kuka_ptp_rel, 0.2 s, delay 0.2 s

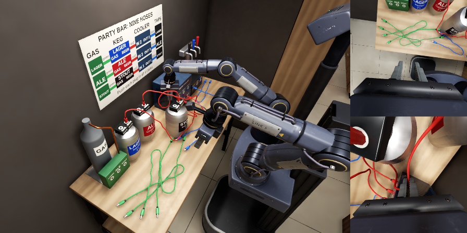R joints -18 66 -7 36 -13 83 -105, 652 -71 951, 0 0 -100, 85 52 0, 5. L joints -3 -27 -2 107 -21 84 0, 276 330 1163, 26 1 -97, 4 -100 0, 31. Torso joints 499. Base. Camera 106 814 1759, 36 -64 -68, -86 -50 1

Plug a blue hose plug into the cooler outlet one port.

R: PTP_REL {A1 -0.05, A2 0.24, A3 -0.05, A4 -0.41, A5 -0.13, A6 0.14, A7 -0.29}
R: GRIP(0.0)
